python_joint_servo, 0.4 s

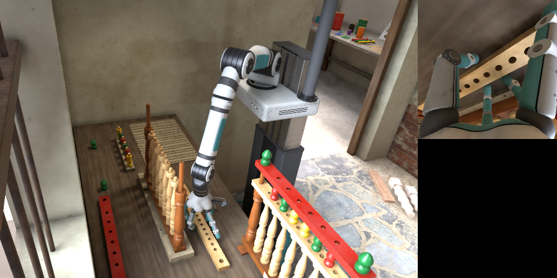R joints -40 70 86 0 24 39, 486 353 11, 0 0 -100, 100 1 0, 62, tips 0 -39 146, 111 -36 131, 23 32 147, -23 32 146, -113 -37 129. Torso joints 866. Base. Camera 890 1251 1004, -36 -77 -52, -92 38 7
arm.servo_j([-0.692, 1.213, 1.496, -0.005, 0.427, 0.683])
arm.gripper.move(0.062)
arm.move_thumb(0.000, -0.039, 0.146)
arm.move_index(0.111, -0.036, 0.131)
arm.move_middle(0.023, 0.032, 0.147)
arm.move_ring(-0.023, 0.032, 0.146)
arm.move_little(-0.113, -0.037, 0.129)
torso.move(0.866)
base.move(0.000, 0.000, 0.000)

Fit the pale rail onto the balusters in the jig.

arm.gripper.move(0.037)
arm.move_thumb(0.000, -0.026, 0.147)
arm.move_index(0.113, -0.037, 0.129)
arm.move_middle(0.014, 0.020, 0.147)
arm.move_ring(-0.015, 0.021, 0.146)
